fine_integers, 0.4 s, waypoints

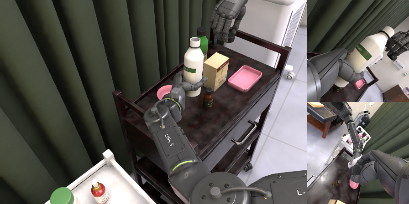R 505 -80 1008, 1 6 -100, 22 97 6, 24, tips 13 21 104, 18 59 105, 4 57 105, -11 52 102, -23 54 91. L 541 -3 907, -54 -84 -4, -84 54 2, 15, tips 13 -25 102, 17 -61 105, 3 -44 103, -10 -58 102, -24 -58 91. Camera 296 541 1440, 42 -53 -73, -83 -55 -8
50549,-7999,100838,-3458,-31210,-891,2448,1260,2062,10415,1779,5857,10517,361,5683,10529,-1075,5220,10243,-2306,5383,9147,54086,-253,90660,8067,-14517,7534,1509,1277,-2477,10156,1696,-6074,10476,307,-4417,10261,-1033,-5797,10224,-2374,-5802,9071

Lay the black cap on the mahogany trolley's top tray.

47156,-11722,91018,-7415,-30486,-188,933,1358,3689,9989,1710,4852,10251,353,4993,10273,-1076,5214,10245,-2304,5379,9148,54071,-279,90682,8073,-14529,7534,57,1370,-5343,8976,1690,-5299,10421,437,-3218,9679,-1030,-5791,10224,-2348,-5602,9067
